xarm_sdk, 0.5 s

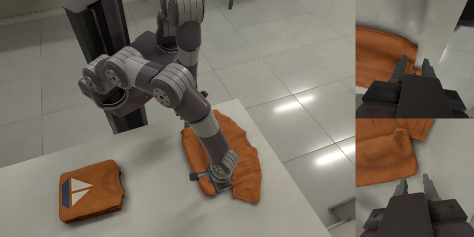R 534 -187 902, 0 1 -100, 82 -57 0, 40. L 278 -7 900, 0 0 -100, -83 56 0, 40. Base. Camera 583 -497 1732, -34 47 -82, 81 58 0
right.set_servo_cartesian([533.9, -187.1, 902.0, -179.9, -0.4, 55.2])
right.set_gripper_position(362)
left.set_servo_cartesian([277.7, -7.2, 900.2, -179.8, 0.0, -124.3])
left.set_gripper_position(361)
base.move(0.0, 0.0, 0.0)

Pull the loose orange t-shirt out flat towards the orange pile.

right.set_servo_cartesian([537.7, -189.5, 831.0, -180.1, -0.3, 55.4])
right.set_gripper_position(335)
left.set_servo_cartesian([279.4, 0.3, 829.9, -180.0, 0.3, -124.3])
left.set_gripper_position(334)
base.move(0.1, -0.1, 0.0)
